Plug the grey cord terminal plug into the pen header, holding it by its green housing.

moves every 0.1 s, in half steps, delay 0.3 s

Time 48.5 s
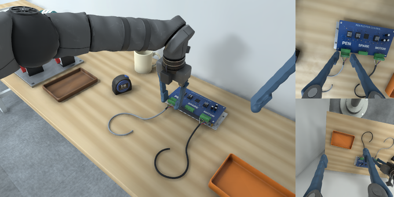C541 R563564309500600500406500533124e592510232 L521624381508599509577499436039e446544333

L489506489500498500500
L480510477500496500500
L480510477e462510513
L488506486
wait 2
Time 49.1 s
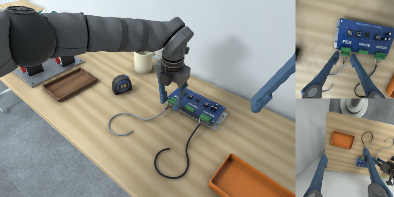C541 R563564309500600500406500533124e592510232 L520625380508599509577500437039e443544334

hold
L500500500500500500483
hold
hold
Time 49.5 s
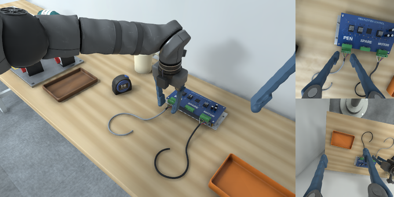C541 R563564309500600500406500533124e592510232 L519626378508599509578499437039e440545335

hold
hold
hold
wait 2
L502500501
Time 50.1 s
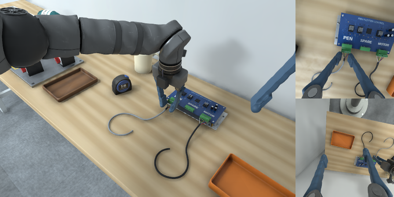C541 R563564309500600500406500533124e592510232 L519626378508599509578499437022e440545335

L503500502
L503500505502500501500
L504500508
L506498512503500500500
L509498515
L511498519504500498500
L511496521
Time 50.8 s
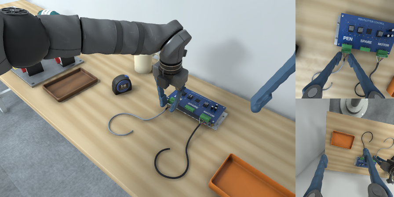C541 R562564309500600500406500533124e592510232 L519626378507599509578500437022e441545335

L513496525
L513498525505502497500
L513498525
hold
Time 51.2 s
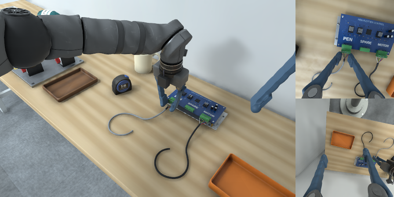C541 R562564309500600500406500533124e592510232 L519626378507599509578500438022e442545334

L510498520
hold
hold
L505500509503500500514
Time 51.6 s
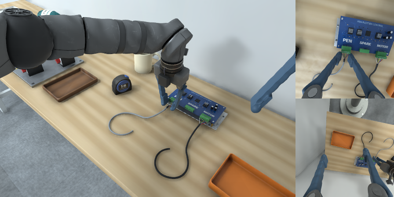C541 R562564309500600500406500533124e592510232 L520625379508599509578500437022e443545334

L502502501500498500500
L500502500
hold
L504500501
L508498509
L510498510
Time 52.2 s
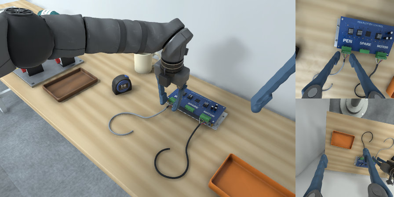C541 R563564309500600500406500533124e592510232 L520625379507599509578500437033e443545334

L505498509
L503498505
hold
hold
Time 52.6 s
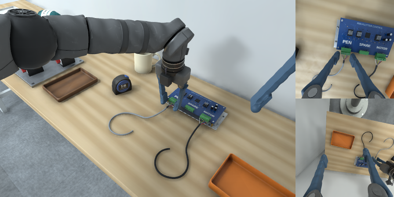C541 R563564309500600500406500533124e592510232 L521625380507599509578500438036e445545333

L500500500
L500500500500500500484
hold
hold
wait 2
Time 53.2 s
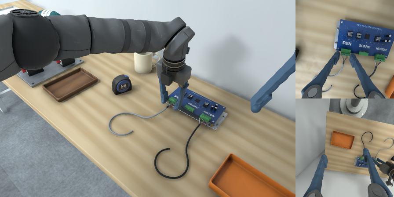C541 R563564309500600500406500533124e592510232 L521625381508599509578500438036e446545333

hold
hold
hold
hold
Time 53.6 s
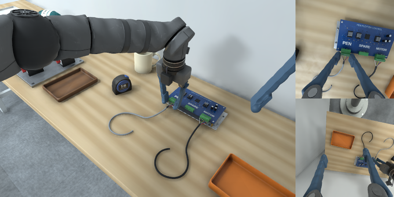C541 R563564309500600500406500533124e592510232 L521625381508599509578500438029e446545333

hold
L498500499
L498502496
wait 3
L500500497499500502517
L500500500
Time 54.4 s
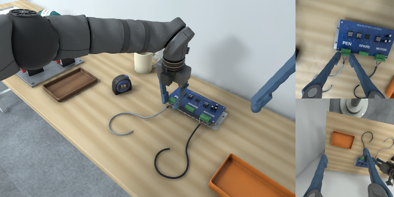C541 R563564309500600500406500533124e592510232 L521625381508599509578500438029e446545333

hold
hold
hold
L500496500
L498478499
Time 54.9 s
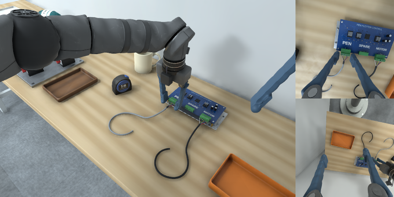C541 R563564309500600500406500533124e592510232 L521625381507599509578500438047e446545333

L497452498
L492416491
L485390480
L473380469
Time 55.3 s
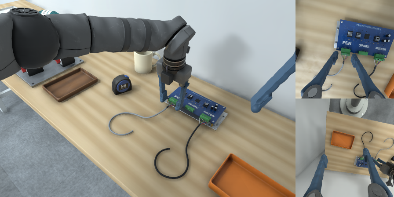C541 R563564309500600500406500533124e592510232 L521624381507599509578500438047e446544333

L465382460
L465402457
L470424461
L480456474
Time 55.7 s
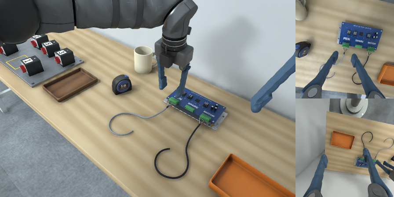C541 R563564309500600500406500533124e592510232 L518605377508599510578500438047e439534337

hold
hold
hold
hold
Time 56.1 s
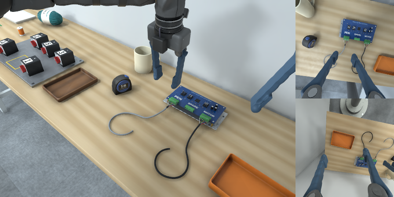C541 R563564309500600500406500533124e592510232 L514593372508599510578500438047e429525340

hold
hold
hold
hold
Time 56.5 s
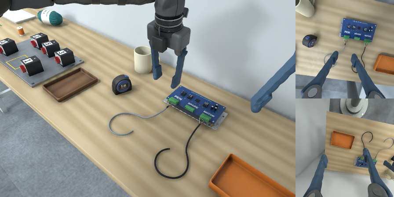C541 R563564309500600500406500533124e592510232 L513593371507599509578500438047e429525340

hold
hold
hold
hold
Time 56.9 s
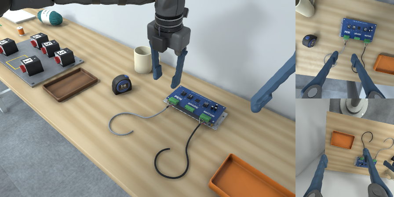C541 R563564309500600500406500533124e592510232 L513593371507599509578500438047e429525340

hold
hold
hold
hold
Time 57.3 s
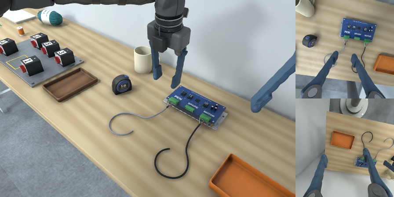C541 R563564309500600500406500533124e592510232 L513593371507599509578500438047e429525340

done
